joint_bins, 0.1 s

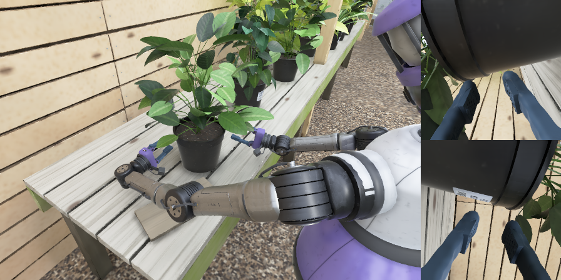R joints 63 -4 -97 42 -123 -30 -69, 643 184 124, 49 86 12, 2 -15 99, 30. L joints 42 35 12 26 115 -89 -8, 618 486 125, 64 -76 13, 2 -15 -99, 30. Torso joints 237. Camera -227 489 720, 80 -18 -57, -21 -98 0

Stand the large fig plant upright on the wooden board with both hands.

128 128 128 127 128 128 129 76 129 128 128 127 128 128 128 77 128
